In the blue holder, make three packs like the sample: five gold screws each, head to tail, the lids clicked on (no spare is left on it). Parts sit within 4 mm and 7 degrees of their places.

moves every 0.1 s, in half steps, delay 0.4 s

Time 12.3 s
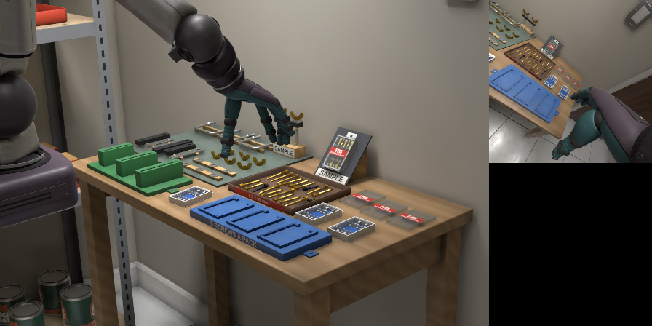C519 R500604579500600500577500564096t515488623i521606624m504606625r487607622l472604602e413496569

hold
R498500500 B503496500
B511487500
R502500500 B521474500
B529464500
B533458500
B533458500
B529463500
B522473500
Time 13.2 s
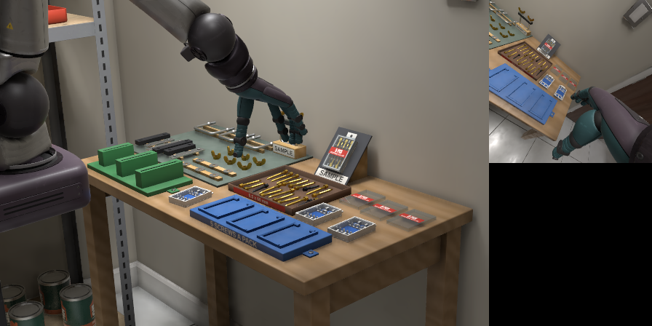C519 R511603577500600500577500564096t515488623i521606624m504606625r487607622l472604602e425496567

B512486500
hold
hold
hold
hold
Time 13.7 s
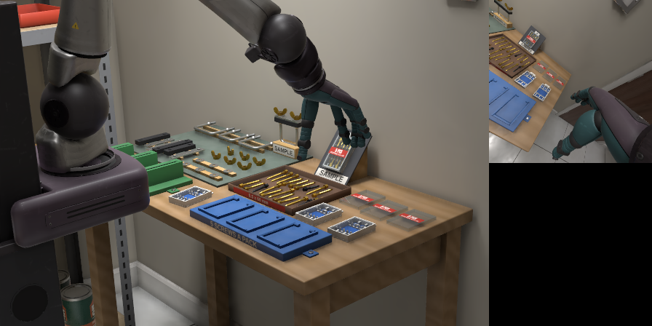C519 R534604572499600500577500564096t515488623i521606624m504606625r487607622l472604602e447496562

hold
hold
hold
R506486515
R514476536
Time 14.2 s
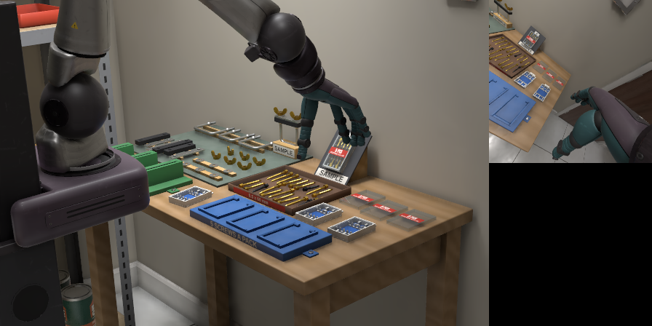C519 R533604573500600500577500564096t515488623i521606624m504606625r487607622l472604602e446496562

R526476570
R537484598500498500500
R546492619
R552498626
R552498628500498498500
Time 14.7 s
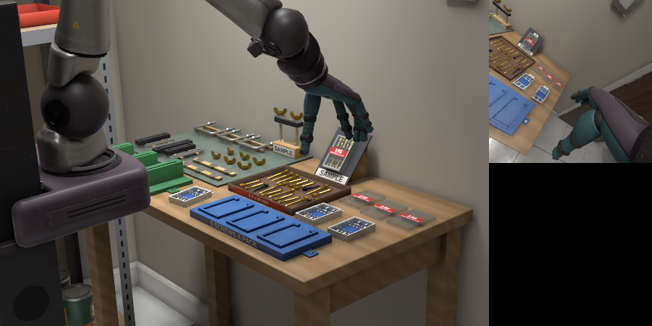C519 R535601578500600500577500564096t515488623i521606624m504606625r487607622l472604602e446496564

R549498624
R541498607
R532498585
R518498553
hold
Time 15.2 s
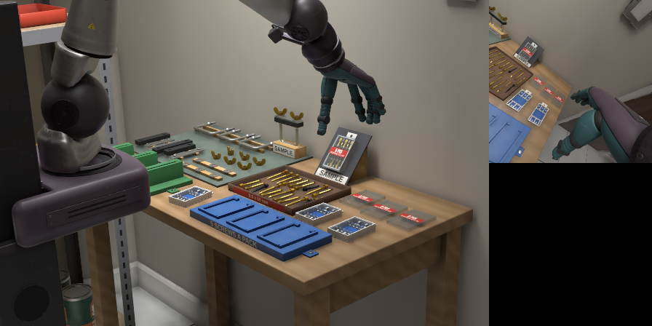C519 R545600602499600499576501565096t515488623i521606624m504606625r487607622l472604602e455499569

R502498508
hold
hold
hold
hold
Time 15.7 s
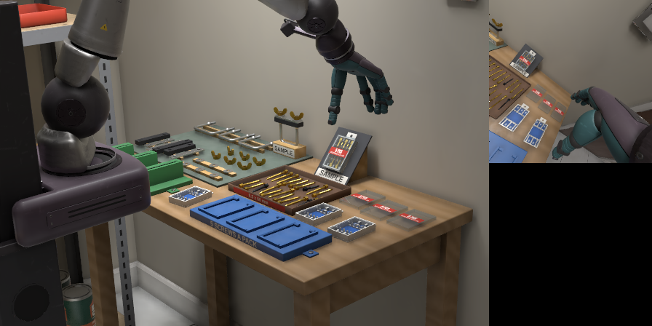C519 R550600613500600499576500565096t515488623i521606624m504606625r487607622l472604602e459500574

hold
hold
R495498497
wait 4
R500500498
R500508498e502512500
R500520498e502524500
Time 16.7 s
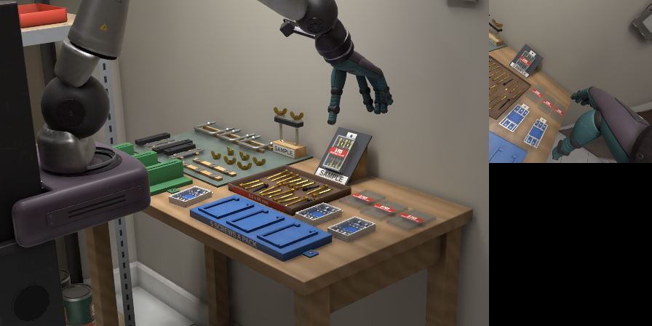C519 R549600613500600500576500565096t515488623i521606624m504606625r487607622l472604602e459500573

R498536500e500538500
R498548499e502548500
R498562499e506556499
R498564499e506558499
R498562499e506558499
R498554499e502556500
R498552499e500556500
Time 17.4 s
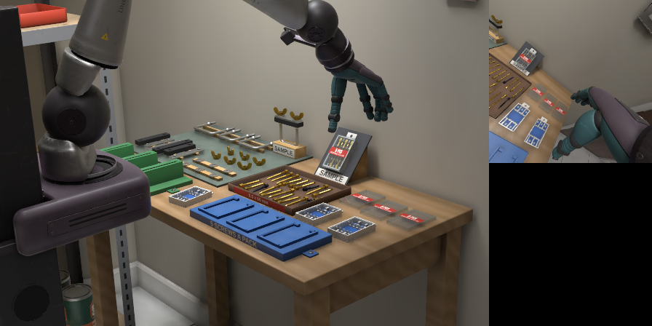C519 R549607613500600500576500565096t515488623i521606624m504606625r487607622l472604602e460507573

R498554499e500556502
R500556498e502556501
R500554498e502556501
R500554498e502556500
R498552499e500556500
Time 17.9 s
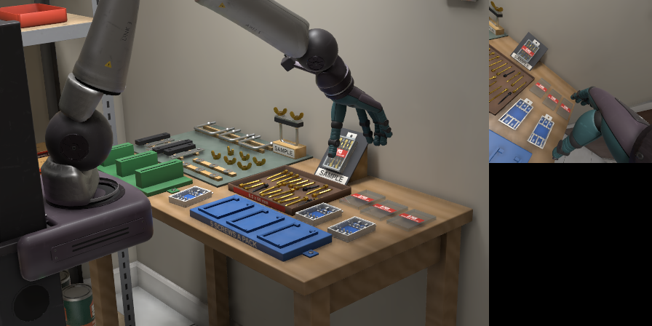C519 R549619613500600500576500565096t515488623i521606624m504606625r487607622l472604602e460519573

R498552499e500556500
R498552500e500556500
R498554500e500556500
R500552500e500556500
R500554498e500556502
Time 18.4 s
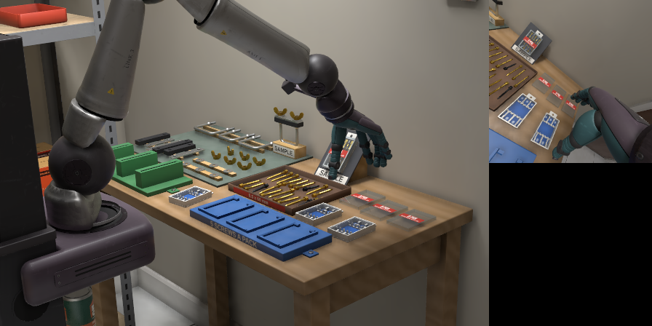C519 R549630613500600500576500565096t515488623i521606624m504606625r487607622l472604602e460530573

R498554499e500556502
R498550499e498554500
R498540499e494552501
R500526498e494538501
Re496520501
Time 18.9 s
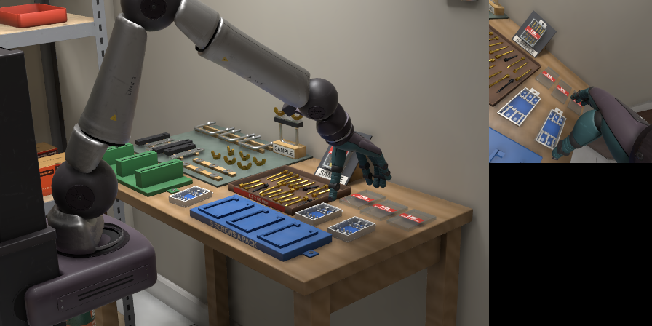C519 R549641613500600500576500565096t515488623i521606624m504606625r487607622l472604602e460541573

hold
R498500500
hold
hold
hold
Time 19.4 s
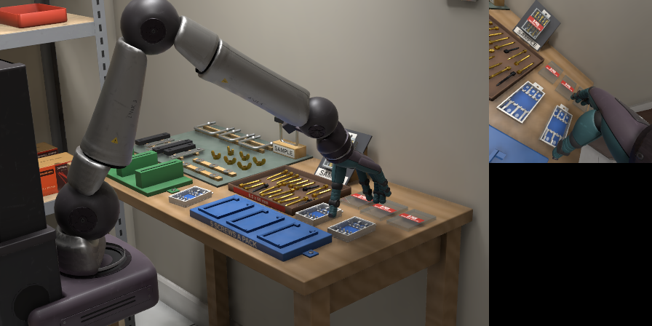C519 R549648613500600500576500565096t515488623i521606624m504606625r487607622l472604602e459548573

Ri501500500r500494501l500499500
Ri502500500m501500500r500467498l502482507
Rm502500500r502439474l505451500
Ri502500500m502500500r502445453l507438474
Rr504470452l505457455
Rr502495472l503486462
Rr500499489l501500480
Rr500500495
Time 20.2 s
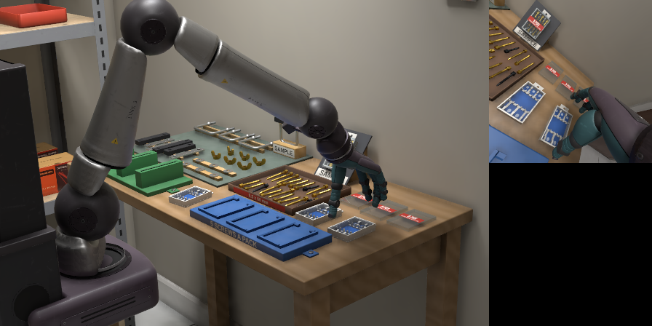C519 R549648613500600500576500565096t515488623i523605624m505606625r486555608l473567608e459548573

R497508497t500505501i500495501m500495500l501500496
R496528493502498500500
R494544491t500504501m500495500
R496546491
R497536495
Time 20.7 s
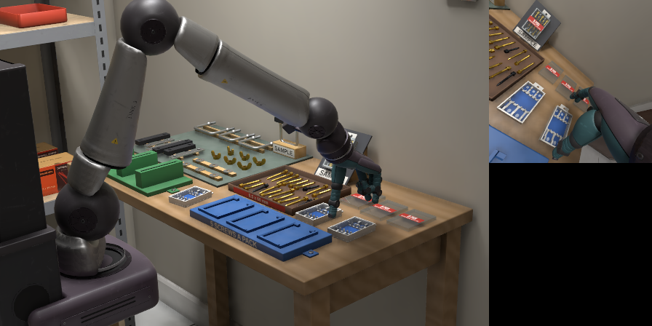C519 R549648613500600500576500565096t515488623i524605624m506606625r490540567l479539561e459548573

R500524498500500500500
R498516500
hold
hold
hold
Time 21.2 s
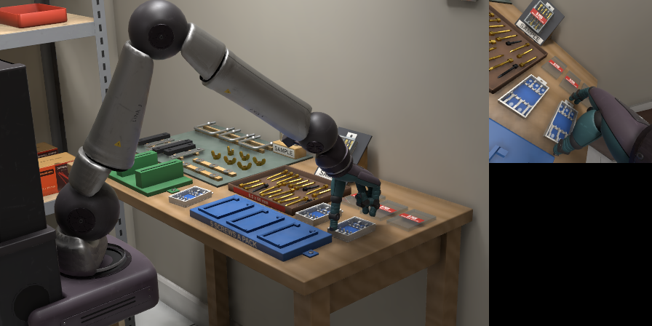C519 R549655612500600500575500566093t515493624i524600625m506600625r490540566l479539560e464550571

Rt500505500i500495500m500495500
hold
Rt500505500i500495500m500495500
Rt500504500i500496500m500495500
Rt500505500i500495500m500495500
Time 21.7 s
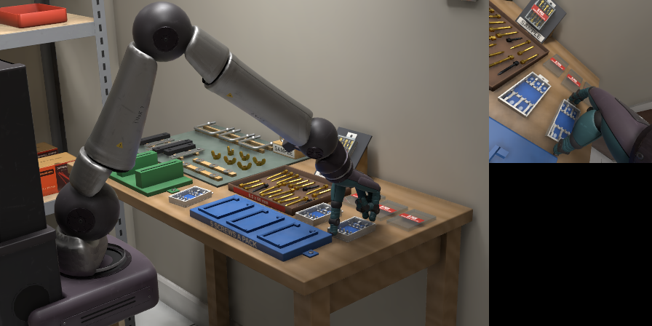C519 R549657612500600500575500566090t515494624i524599626m506599625r490540566l479539560e464551571

Rt500501500i499500500m501500500
Rt500506501i500499500m500499500r500500499
Rt500511502i500497501m500497500r500500497l500500498
R498498499t500513501i500494501m500494500
R498490499r500500497l501500497
R498482499i499493501r500500497
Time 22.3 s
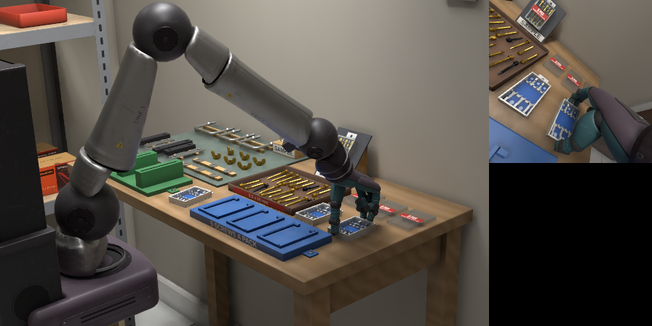C519 R549657612500600500575500566082t515498624i524594625m506594625r490540566l479539560e464551571

R500470498r500500497l501501498
R498462499r500500497l500500498
R489454496502500500500i500494500r500500497l500500498
R475450491504500501500
R446458480506502501500r500501497l500501498
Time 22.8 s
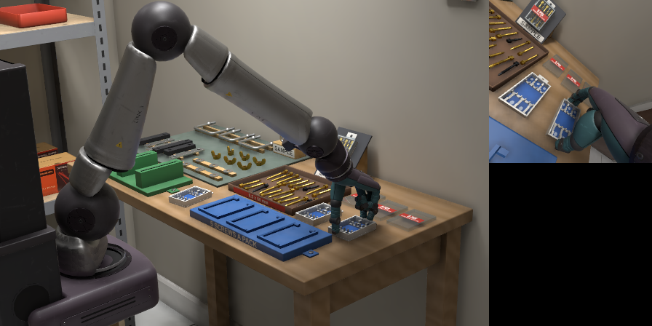C519 R549656612500600500575500566079t515500625i524594626m506594625r490540562l479539556e463550571

R421470471509502502500
R399482464511504502500
R390492460513504501500t501512501r499501499l500501498
R388498460513504501500
R393500461513502501500
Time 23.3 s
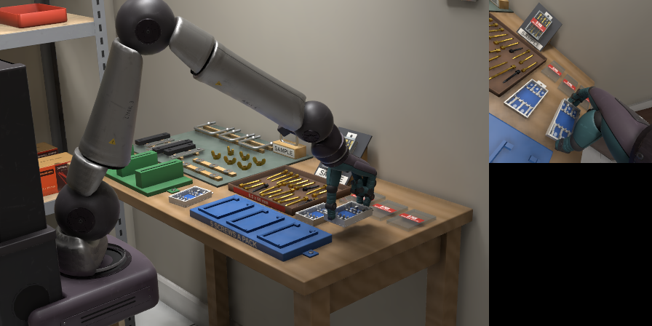C519 R544647610500600503576498565079t515500625i524594625m506594625r490540558l479540553e453546570

R410506467511502502500r500502499
R433512476509502502500
R460512485
hold
hold
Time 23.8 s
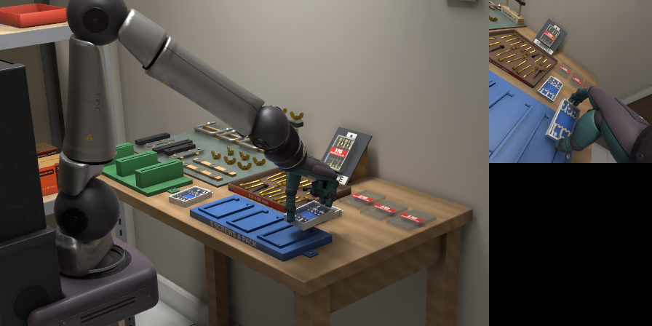C519 R522646603500599511577493563079t515500625i524594625m506594625r490541557l478541551e434542569

hold
hold
R500500500
hold
hold
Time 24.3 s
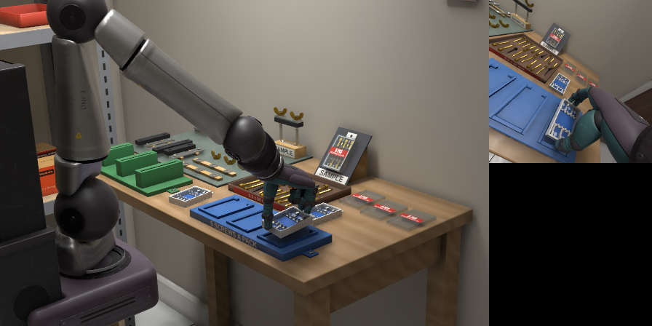C519 R515647601499599514578492562079t515500625i524594625m506594625r490543556l478541551e430541570

hold
hold
R500500500
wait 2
R500508500498500499500
R500514500496500499500
R498518500496500499500
R498516500
hold
R500506498
R499502494
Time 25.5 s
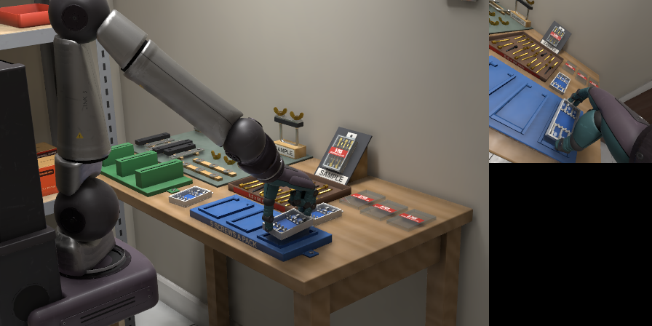C519 R516649601499599512578493563079t515500625i524594625m506594625r490543556l478541551e432541569

R498500490
R497500488
R497500488498500500500
R499504494492500500500
R500506500485500499500t502511501m499494500
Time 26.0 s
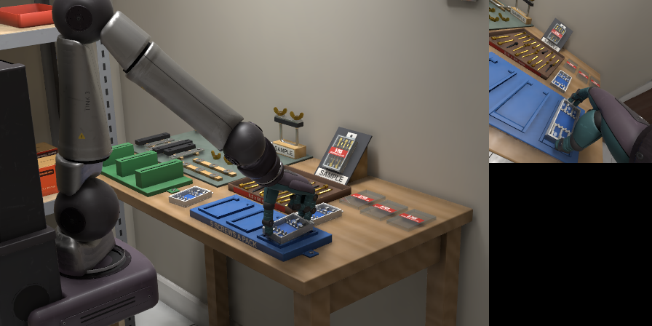C519 R516651601499599512578493563079t515500625i524594625m506594625r490543556l478541551e433541569

R499508504479502499500
R499508506477502497500
R499506506
R499504506
R501502504
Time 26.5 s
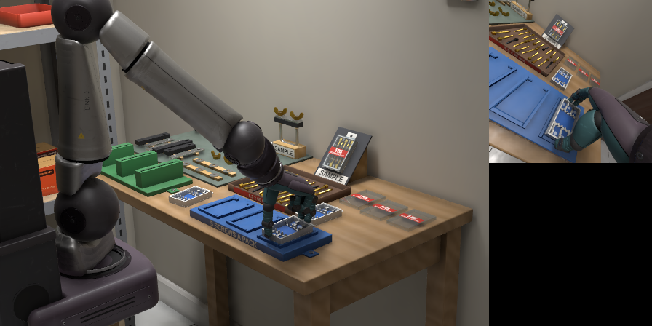C519 R515652600499600505578497563079t516500625i524594625m506594625r490543556l478541551e432541570

R500500502498500500500
R500500502t499511501
hold
hold
hold
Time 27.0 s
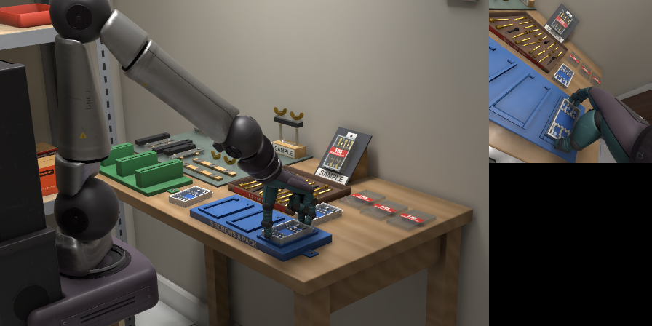C519 R515653601500600498578501562079t516500625i524594625m506594625r490543556l478541551e432541570

Rt500506501i500497501m500497500
Rt501500500i500501500m500500501
Rt500498500i500502500m500502500
Rt500496500i500504500m500504500
Rt500490499i500511499m500512500r500499502l500499501
Ri500510499m500511500r500497503l501498505
Rr500498506l501498505
Rr500499504l501498504
Rt499499500l500500504
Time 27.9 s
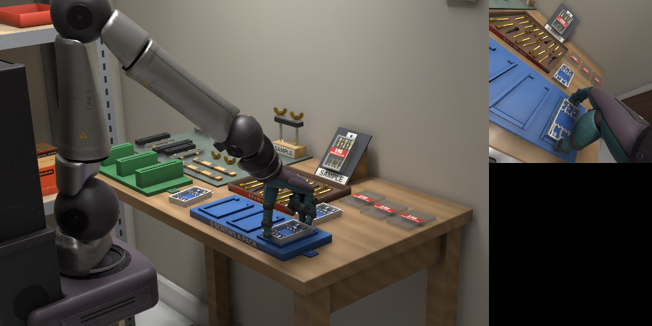C519 R516653601500600498578501563087t515495625i524598625m506597626r490543556l478541551e432541570

Rr500500502
Rr500500502l500500503
Rr500500502
Rr500500502
Rr500500502
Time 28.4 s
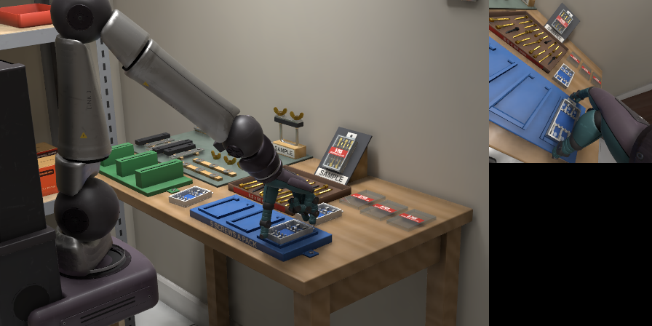C519 R516653601500600498578501563096t515488623i524606624m506606626r490540562l479539557e432541570

R500496498r500500502
R500488498
R500478498
R498468500
R507468515
R521476538
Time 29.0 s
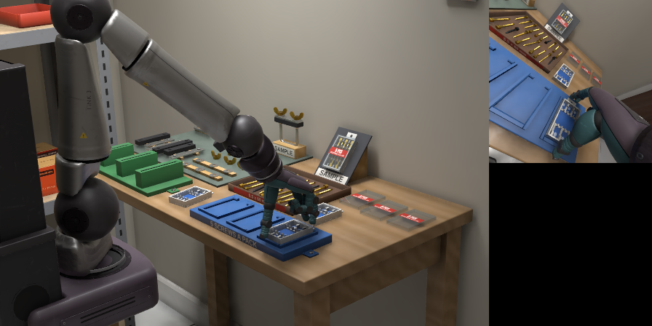C519 R516652601500600498578501563096t515488623i524606624m506606626r490540566l478539560e431541570

R539488569502500500500
R554496598
R564500617
R568500626504500499500
R562508617
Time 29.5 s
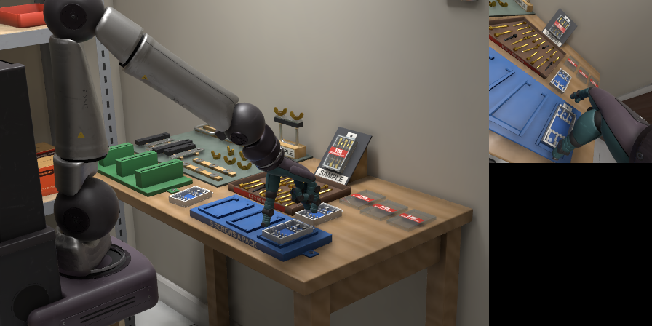C519 R518647606500600498578501563096t515488623i524606624m506606626r490540566l478539560e431541571

R548518594
R531522563
R515516531502500500500
hold
hold
